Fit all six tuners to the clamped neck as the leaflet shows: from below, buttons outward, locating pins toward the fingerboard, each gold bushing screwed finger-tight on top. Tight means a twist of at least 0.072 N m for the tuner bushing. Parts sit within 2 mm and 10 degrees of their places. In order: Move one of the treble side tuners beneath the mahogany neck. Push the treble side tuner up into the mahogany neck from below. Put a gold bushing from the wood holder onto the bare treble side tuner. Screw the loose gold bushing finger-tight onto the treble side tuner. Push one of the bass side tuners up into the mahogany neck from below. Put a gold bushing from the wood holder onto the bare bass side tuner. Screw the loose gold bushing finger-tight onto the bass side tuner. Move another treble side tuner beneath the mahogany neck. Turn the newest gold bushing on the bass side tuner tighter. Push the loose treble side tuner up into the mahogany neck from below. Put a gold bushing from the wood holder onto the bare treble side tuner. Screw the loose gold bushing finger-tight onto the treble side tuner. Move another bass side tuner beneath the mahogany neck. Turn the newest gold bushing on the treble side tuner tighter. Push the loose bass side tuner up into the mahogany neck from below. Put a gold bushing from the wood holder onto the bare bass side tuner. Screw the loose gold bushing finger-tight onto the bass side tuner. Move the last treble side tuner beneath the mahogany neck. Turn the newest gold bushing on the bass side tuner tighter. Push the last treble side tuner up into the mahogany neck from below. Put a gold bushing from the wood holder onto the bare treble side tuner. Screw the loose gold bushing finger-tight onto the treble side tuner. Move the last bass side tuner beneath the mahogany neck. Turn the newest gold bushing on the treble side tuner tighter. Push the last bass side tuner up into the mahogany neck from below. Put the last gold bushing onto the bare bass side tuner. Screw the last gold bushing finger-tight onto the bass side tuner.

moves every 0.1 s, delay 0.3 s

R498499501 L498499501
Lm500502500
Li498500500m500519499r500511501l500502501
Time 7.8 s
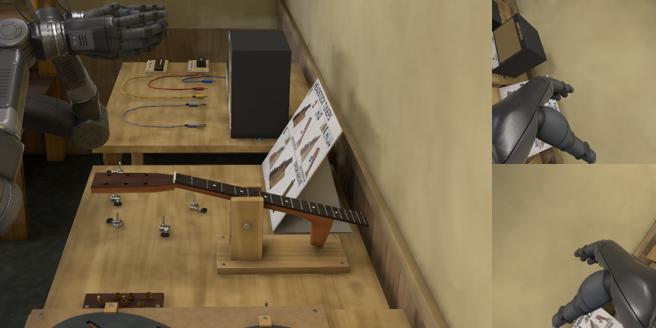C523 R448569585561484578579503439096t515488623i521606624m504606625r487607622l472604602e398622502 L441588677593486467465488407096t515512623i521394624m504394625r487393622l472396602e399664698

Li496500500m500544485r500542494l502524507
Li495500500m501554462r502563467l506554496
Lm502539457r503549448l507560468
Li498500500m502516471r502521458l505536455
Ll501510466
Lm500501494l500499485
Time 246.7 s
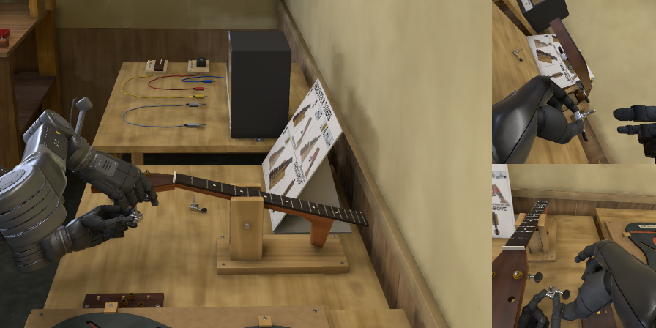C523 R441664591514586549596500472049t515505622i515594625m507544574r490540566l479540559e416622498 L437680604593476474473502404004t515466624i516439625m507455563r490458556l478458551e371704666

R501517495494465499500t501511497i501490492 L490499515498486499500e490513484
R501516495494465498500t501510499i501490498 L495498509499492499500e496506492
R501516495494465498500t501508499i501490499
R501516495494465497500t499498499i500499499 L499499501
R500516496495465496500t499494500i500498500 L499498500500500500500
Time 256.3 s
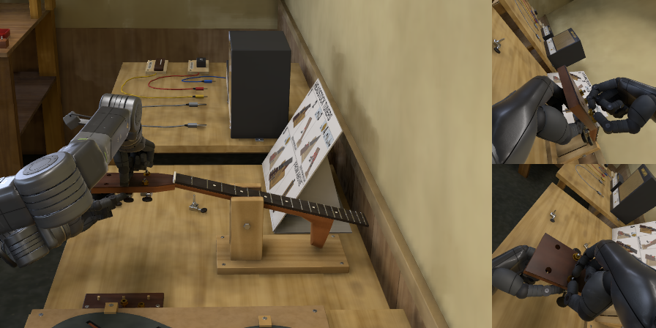C523 R435667616500600500514500599002t517534606i518557608m507545562r490543556l478542551e421621515 L431672616596472505505499400005t514467624i516440625m507455563r489457556l478458551e358721649

R498500500500555500500
R498500500499559500500
R497500500499562500500e487487554
R497500500499562499500
R497500500500547499500
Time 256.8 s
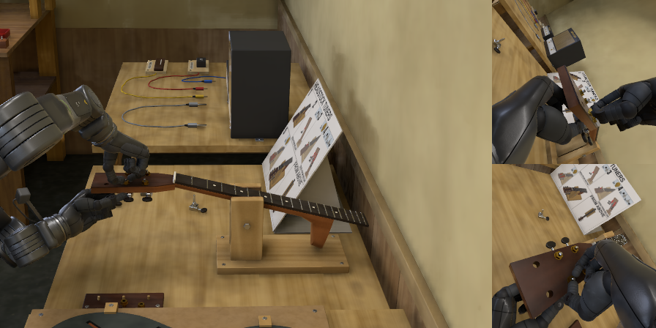C523 R435667615500600501584500554002t517534606i518557608m507545562r490543556l478542551e409600524 L431672615596472505505499400005t514467624i515439625m507455563r489457556l478458551e358721649

R497499500499525499500t501507497
Rt501503499i501496498
Rt500499500i500501500
R498500501500499501500
Rt500498500i500502500
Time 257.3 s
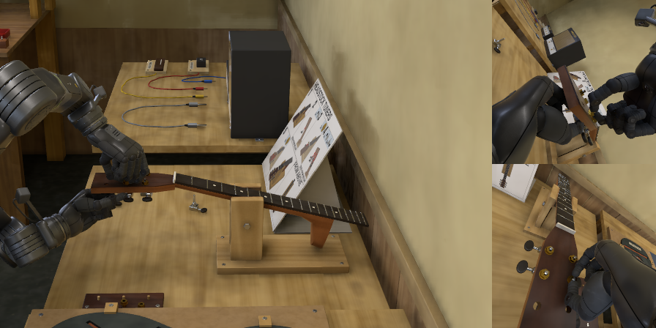C523 R434667615501600501597499475002t517534606i518557608m507545562r490543556l478542551e403596544 L431672616596472505505499400005t514467624i516440625m507455563r489457556l478458551e358722649

Rt500497501i499503500
Rt500496501i499503500
Rt500498500i499504500m500499503r500499502l500499501
Rt501501500m500499506r500499504l501497503
Rl501498505
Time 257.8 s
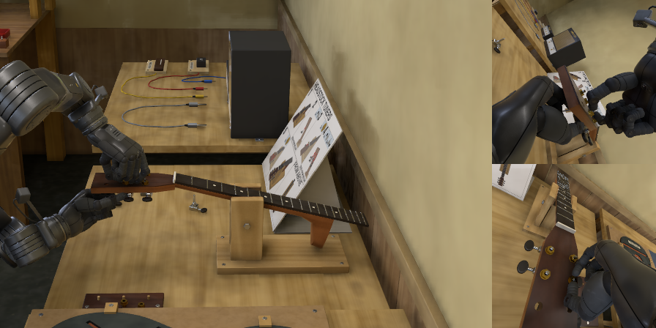C523 R434667615500600500597500475005t517532606i518559608m507545562r490543556l478542551e403596545 L431672616596472505505499400005t514467624i516440625m507455563r489457556l478458551e358722649

R499498500500483500500m500500506r500499506l500499503
R500498500500459500500m500500505l500500502 Lt507482494
R501498499500441500500m500499505r500499504l500500502e521516443
R500499500500435500500i500501500m500500502r500500502
R500500501500437500500m500500501r500500502l501500502e523532448
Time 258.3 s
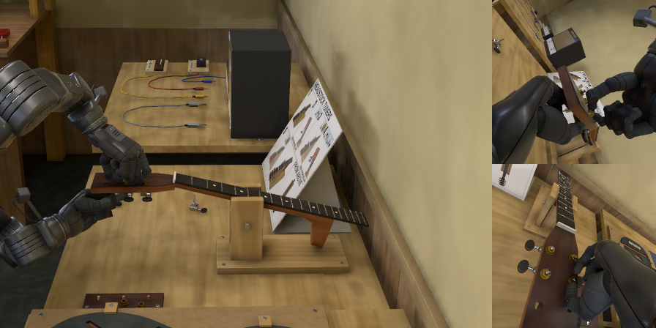C523 R434667615500600500599500488007t518532606i518563608m507544570r490541562l478539555e406597539 L431672616596472505505499400005t514467624i516440625m507455563r489457556l478458551e358721649

R499499502501442499500
R499498502501446499500l501500502
R499498503501446500500m500500501e530561482
R499498503500445500500l500500501e534579497
R499499502500444501500e531585514
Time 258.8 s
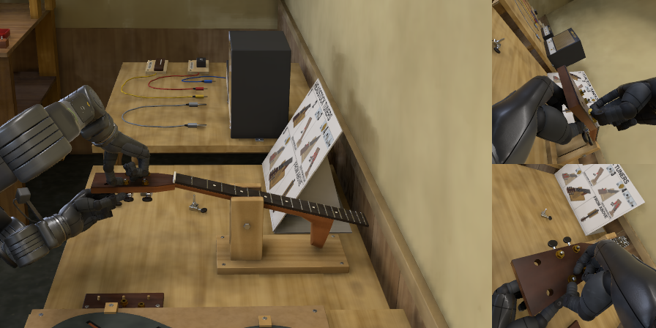C523 R435667615500600499564500577006t518532606i518563608m507544573r490540566l479539558e416612517 L431672616596472505505499400005t515467624i516440625m507455563r489457556l478458551e358722649

R499500501500442501500e521569529
R498499501500439501500
R496500501500437500500i500499500
R495499502500435500500t500505500i501495500
R495499502500434500500e494493564
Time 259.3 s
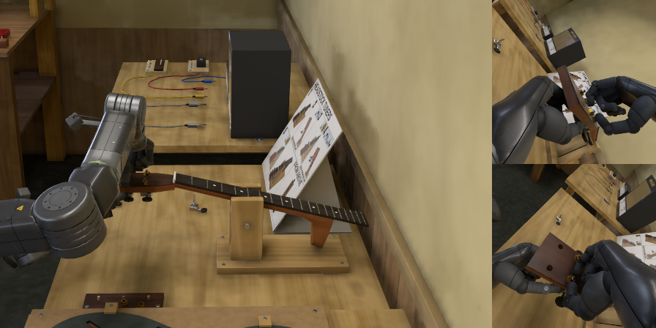C523 R435666616500600500486501599006t518532606i518563608m507544574r490540566l479539559e427640520 L431672616596472505505499400005t515467624i516440625m507455563r489457556l478458551e358721649

R496499502500449500500i501495500e492484552
R497498501t500500498i500497498
R498498500499492499500t500501498i500497498m500500498r500500498l500501499
Rt500503498i500496498m500500497r500500497l500501498
R499499500499515499500
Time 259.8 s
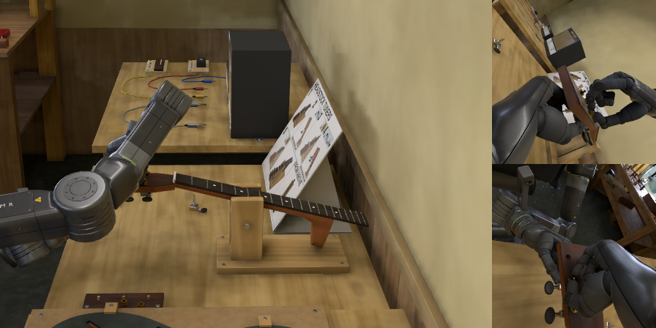C523 R434667616500600501408499540001t518535607i519559608m507544574r490540566l479539559e427643545 L431672616596472505505499400005t515467624i516440625m507455563r489457556l478458551e358721649

R500499500499539499500t501504499i501496498m500500498r500500498l501500498
R501499499500558500500t500505498i501495498m500500498
R500499498501564500500t500506498r500501498
R500499498501563500500t500507497i501493497m500500498l500500499e498491446
R499499499501561500500r500501498
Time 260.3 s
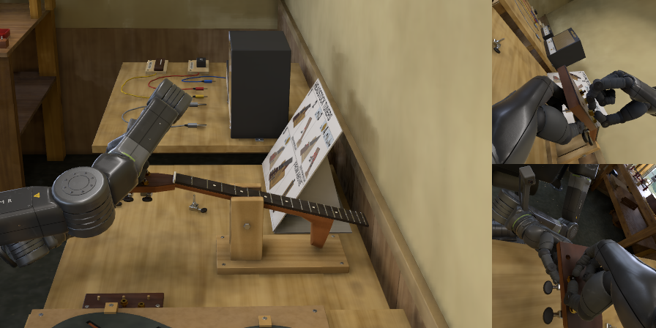C523 R434667616501600499421501561001t518535606i519558608m507544571r490540563l479540557e428643535 L431672616596472505505499400005t515467624i516440625m507455563r489457556l478458551e358721649

R499499499501559500500t501507496i502492495l500501499
R498499499501556500500t501508496i502491495m500500499l500501499
R498499499500555500500t501509496i502490495r500500499e490466493
R498499499500555500500
R498499499500556500500t500510495i501489494m500500499r500500499l500500499
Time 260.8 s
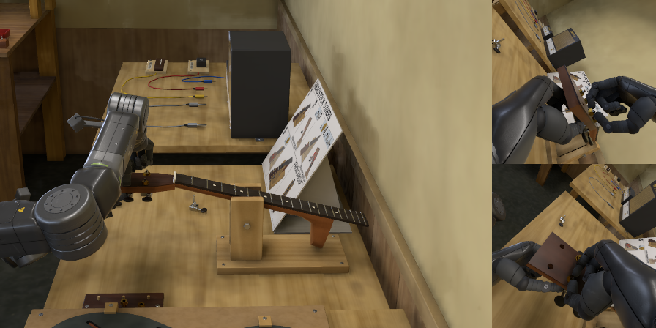C523 R435667616500600499500501600000t518535606i519558608m507544569r490541561l479540555e427638518 L431672616596472505505499400005t515467624i516440625m507455563r489457556l478458551e358722649

R498500500500559499500
R498500500500562499500t501512494i503488493m500500498r500501499e490469544
R497499500500565499500e485466553
R497499500500566500500t501513493i501487491r500501499l501500499
R497499501499551500500e487484547
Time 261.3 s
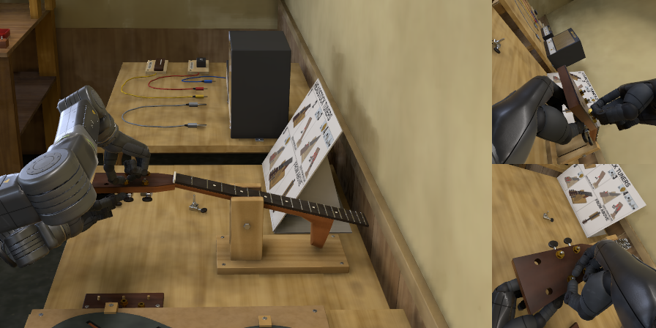C523 R435667615499600500581500559000t518535606i518558609m507544567r490541560l478541554e422623521 L431672616596472505505499400005t515467624i516440625m507455563r489457556l478458551e358721649

R499500500499527500500t503514492i496488492m500501499r500500499
Rt502507497i500494497m500500499
R499500498t501500500i504499500m500500501r500500501l500500501
Rt500499500i505500500m500499501r500500501 Lt508482494i502516494
Rt499498500i503502500
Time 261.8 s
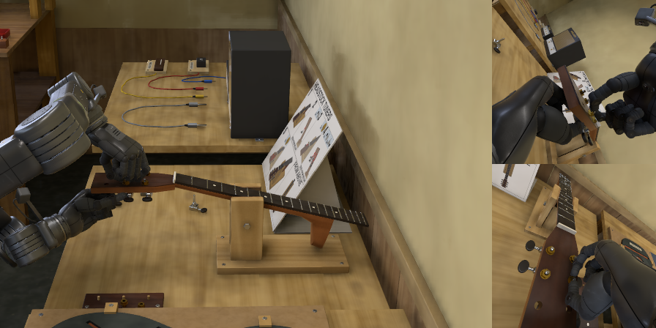C523 R434666615500600501597500476000t516535607i520557608m507544566r490542558l479541553e416612542 L431672616596472505505499400005t514467624i516440625m507455563r489457556l478458551e358721649

Rt499497500i502503500
R498499500t500497501i501505500m500500501
Rt501497501i498506500m500500504r500498503l500499502
R499499500500494500500t501499500i497506501
R500499500500474500500t500501499i497505501r500500502
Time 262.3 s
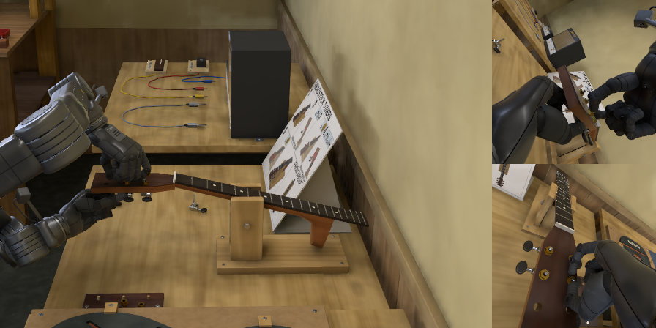C523 R434667615500600500597500475003t516533606i525558608m507544566r490542559l479541554e416612542 L431672616596472505505499400005t515467624i515440625m507455563r489457556l478458551e358721649

R501500500500452500500i498504501l500500501e511512456
R501500501500438500500i498504501
R500499501500434500500
R499498501500437500500i499499500m500500501r500499501e511532455
R499497501501440500500i500498500l501500501
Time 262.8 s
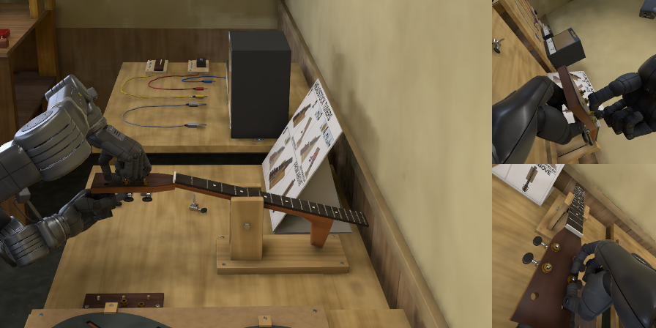C523 R434667615500600500600500505006t517532606i522563608m507544570r490541562l478540556e418614535 L431672616596472505505499400005t515467624i515440625m507455563r489457556l478458551e358721649

R499497502501443500500i499498500m499500502r500500502
R499497502501444500500t501500500m499500503r500500502l500500502
R499498502501444500500i498499499r500500502e513546508
R498499502501443500500
R498500502500440500500i499500500r500500501l501500501
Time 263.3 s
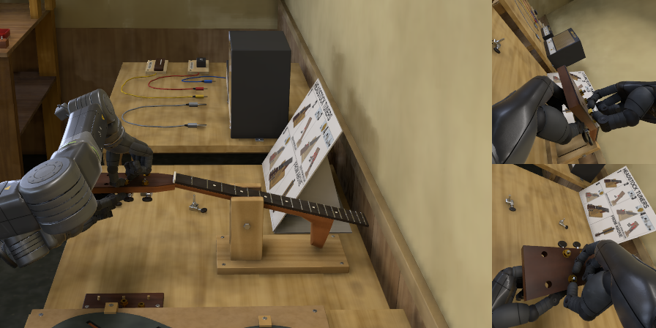C523 R435667615500600499539501592006t517532606i520563608m506543572r490541564l479540557e425631516 L431672616596472505505499400005t515467624i515440625m507455563r489457556l478458551e358722649

R497499502500438500500m500500501
R497499502500435500500t500503500i500497500
R497499502500435500500t500505500i500495500
R496499501500441500500i500495500e492487558
R496498501500463500500t500501500i500499500e493484537
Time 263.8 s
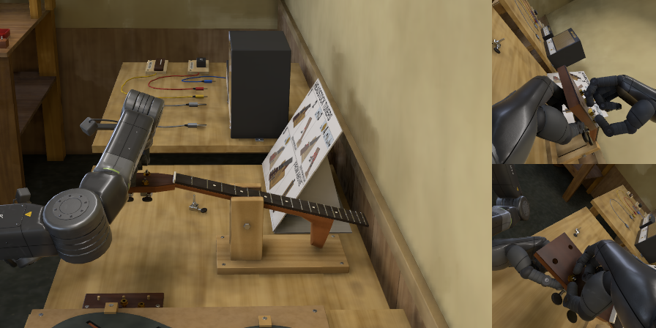C523 R435667616500600499454501589006t518532606i518562608m506543574r490541566l479540559e428644527 L431672616596472505505500400005t515467624i515440625m507455563r489457556l478458551e358721649

Rt500502498i501497498m500500499r500500499l500500499
Rm500500498r500500498l500500498
R499499499499507499500t500503498i500496498m500500497
R500499500499529499500r500500498
R500499499499551499500t501505498i501496498m500500498l500500499
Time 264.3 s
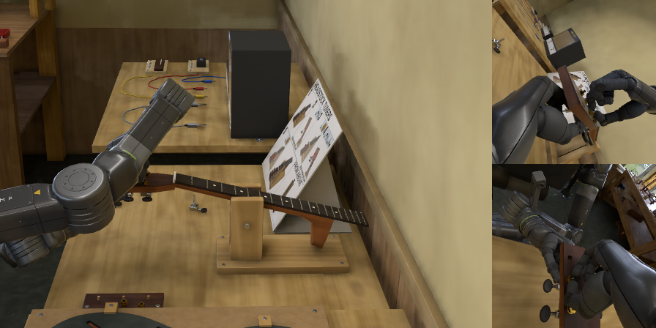C523 R434667616499600501406499533001t518534606i518558608m506543574r490541566l479540559e426642547 L431672616596472505505499400005t515467624i515440625m507455563r489457556l478458551e358722649

R501499499500563499500i501495498r499500498l500500498
R500499498500565500500t501506498m500500498
R500499498501561500500i501494497r500501498e495485451
R499499499501559499500t500507497i501493497
R499499499501557499500
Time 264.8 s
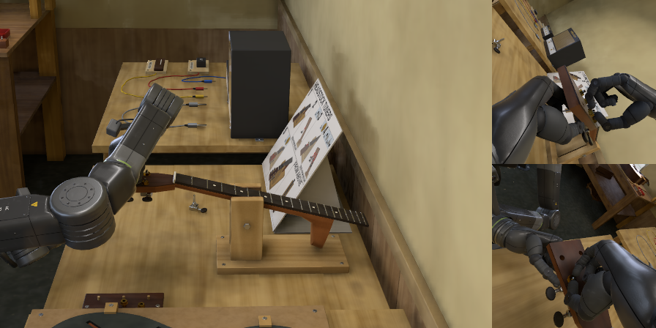C523 R434667616501600499437501578001t518535606i519558607m506543570r490541563l479540557e428643532 L431672616596472505505500400005t515467624i515440625m507455563r489457556l478458551e358722649

R499499499501556499500t500508496i501491495m500501498r500500499l500501499
R498500499500556500500
R498499499500556500500t501510496i502490495l500501499
R498499499500558500500e491466525
R498500499500561499500t501511495i502489494m500500499r500501499l501500499
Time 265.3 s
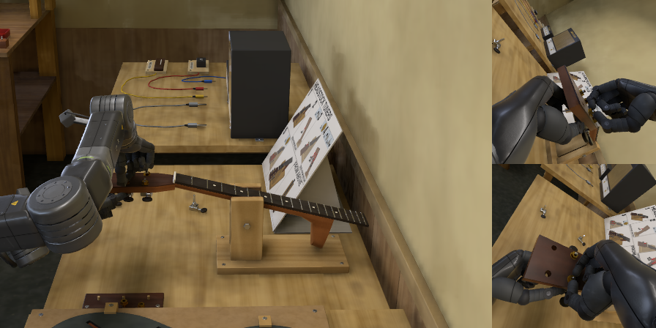C523 R435667616500600500529500596001t518535606i518558608m506544568r490541561l479540555e425633516 L431672616596472505505500400005t515467624i515440625m507455563r489457556l478458551e358721650

R497500500499564499500e487466549
R498500500499566499500t501512493i503488492m500500499r500501498l500500499e484470556
R498499500499559499500
R498499500499537499500t501513493i502486491m500500499l500500499
Rt501509496i498491495
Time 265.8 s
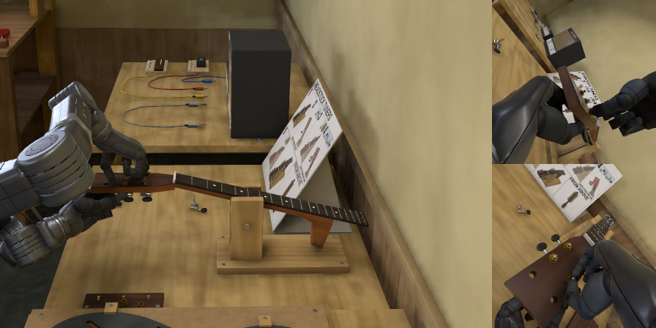C523 R434667615499600501596500529001t518535606i518558608m506544566r490542559l479541554e420617528 L431672616596472505505500400005t515467624i515440625m507455563r489457556l478458551e358721650

Rt501502499i499497499
Rt501499500i500501500m500500501r500500501l500500501
Rt501499500i501502500
Rt500498501i500504500
Rt500497500i500504500
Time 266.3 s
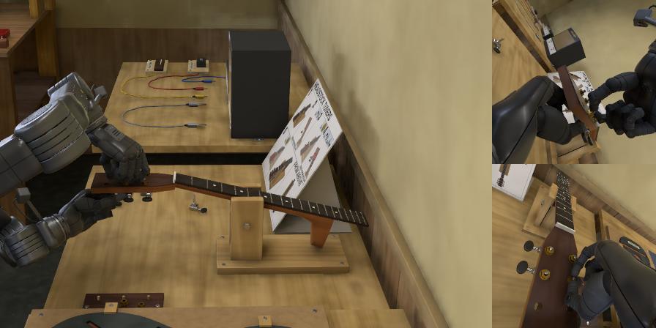C523 R434667615501600500597499475001t517535606i521557608m506544565r490542558l478541553e416612542 L431672616596472505505499400005t515467624i515440625m507455563r489457556l478458551e358721649

Rt500497500
R498499501500499500500
R498499501500483500500t500501500i499501500m500499503r500500502l500500502
R499499501500459501500t500501500i498501500m500499505r499500503l501499504e508507464
R500499500501441501500m500500505l501498503
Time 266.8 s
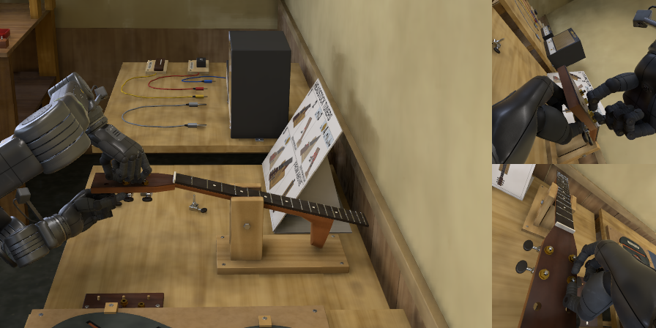C523 R434667615500600500597500475006t518531606i521561608m506544566r490542559l478541554e416612542 L431672616596472505505499400005t515467624i515440625m507455563r489457556l478458551e358721649

R501499501501436500500r500500502l500499502
R500499501501436500500i499501500l500500501e512531452
R499498501501440499500m500500501r500499501l500500501
R499498502501443500500m500500501r500499501
R499498502501444500500m500500502r500499501l500500501
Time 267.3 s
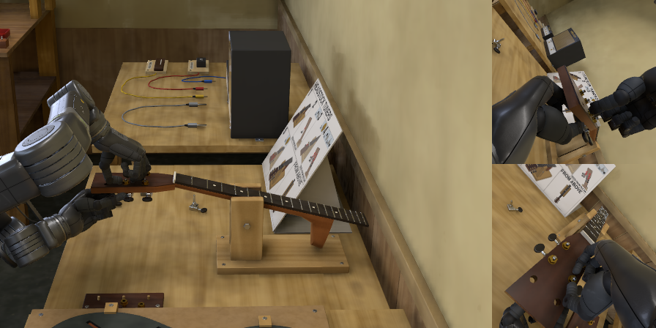C523 R435667615499600499587501549006t518532606i519562608m506544572r490542563l478539557e422621522 L431672616596472505505499400005t515467624i515440625m507455563r489457556l478458551e358722649

R499498503501445500500r500500502e513544503
R498498502501444500500r500500502l501500501e514553518
R498499502500442500500r500499501
R498500502500438500500r500499501
R497499502500437500500t500501500i500498500
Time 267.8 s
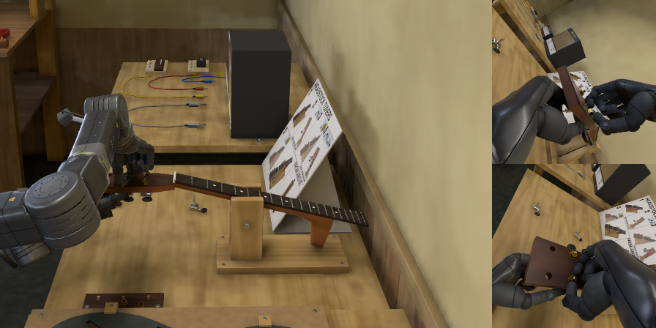C523 R435667616500600499520501598006t518532606i518563608m506544574r490541564l478539559e426634516 L431672616596472505505499400005t515467624i515440625m507455563r489457556l478458551e358722649

R496499502500434500500t499505500i500495500
R496499501500435500500e492482560
R496498501500453500500t500503500i501495500e491476543
Rt500499499i500498499
R498499500499495499500t501502498i501497498m500500499r500500499l500500499
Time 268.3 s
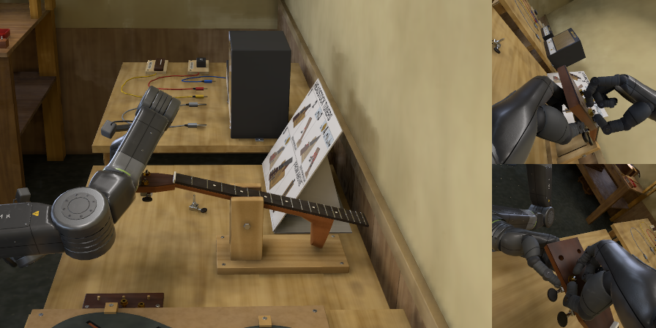C523 R434667616500600500420500560003t517534607i518560608m506544574r490540566l479539559e428645542 L431672616596472505505499400005t515467624i515440625m507455563r489457556l478458551e358721649

R499499500499501499500t501504498i501496498m500500498r500500498l500500498
R500499500499519499500m500500497
R500499499500543499500t500504498r500500498
R501500498500560499500t500505498i500495498m500500498r500501498l500501499
R501500498500565500500t500506497m500500498r500501498l500501498
